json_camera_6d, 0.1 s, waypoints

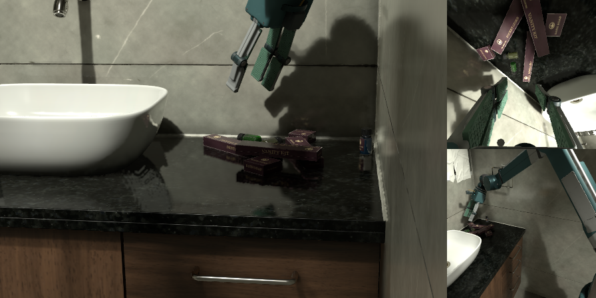R 54 -144 1478, -30 76 58, -73 20 -65, 71. Camera 400, -2 -97 -26
{"arm": {"position": [0.054, -0.144, 1.478], "rotation": [0.609, 0.622, -0.492, -0.733, 0.202, -0.650], "gripper": 0.071}}

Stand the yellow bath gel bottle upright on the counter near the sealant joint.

{"arm": {"position": [0.057, -0.091, 1.542], "rotation": [0.603, 0.634, -0.484, -0.729, 0.192, -0.657], "gripper": 0.033}}
